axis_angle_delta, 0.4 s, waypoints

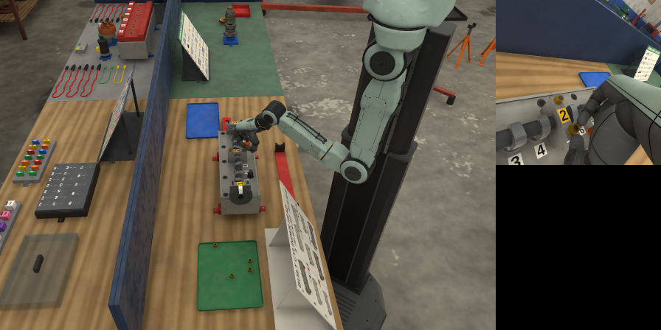R 87 -457 187, 0 0 -100, -23 -97 0, 8, tips 22 36 128, 24 72 130, 8 53 76, -14 52 67. Base. Camera 1145 248 1247, -62 -41 -67, -56 83 2

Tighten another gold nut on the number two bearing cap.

position: 0.3 -1.2 0.0; rotation: 0.06 -0.92 -0.39 0.2; gripper: 0.7; thumb: 0.1 0.1 0.0; index: 0.0 0.2 0.0; middle: 0.0 -0.1 1.1; ring: 0.0 -0.3 1.0
